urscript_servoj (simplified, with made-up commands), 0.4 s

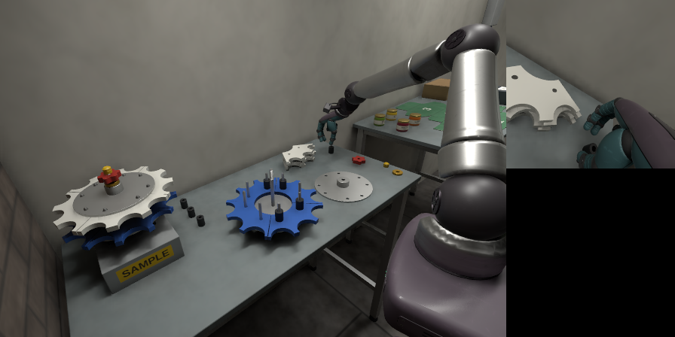R joints 74 51 42 77 -29 28 -9, 524 -444 926, 0 1 -100, 91 -41 0, 31, tips 15 23 124, 24 70 126, 7 70 125, -10 40 66, -21 39 60. Torso joints 645. Base. Camera 112 516 1374, 57 -67 -48, -79 -61 -8
servoj([1.2918, 0.8855, 0.7266, 1.3476, -0.5007, 0.4920, -0.1486])
rq_move(171)
set_thumb([0.015, 0.023, 0.124])
set_index([0.024, 0.070, 0.126])
set_middle([0.007, 0.070, 0.125])
set_ring([-0.010, 0.040, 0.066])
set_little([-0.021, 0.039, 0.060])
set_torso([0.645])
set_base([0.000, 0.000, 0.0000])

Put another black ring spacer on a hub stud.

servoj([1.3119, 0.9808, 0.7480, 1.2088, -0.4960, 0.5511, -0.2412])
set_thumb([0.015, 0.024, 0.124])
set_index([0.024, 0.070, 0.125])
set_middle([0.007, 0.071, 0.125])
set_ring([-0.010, 0.040, 0.065])
set_base([0.000, 0.000, -0.0001])
